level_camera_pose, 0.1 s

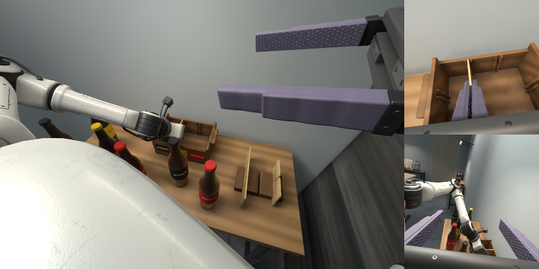R 60 88 202, -86 22 46, 45 -9 89, 128. L -99 499 488, 17 76 63, 96 0 -26, 3. Base. Camera 1366, 0 73 69, 100 0 0
R515522300414522546545491589128 L475625372517576563596500474003 B500500500

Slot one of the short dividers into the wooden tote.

L475625372517576563596500474017
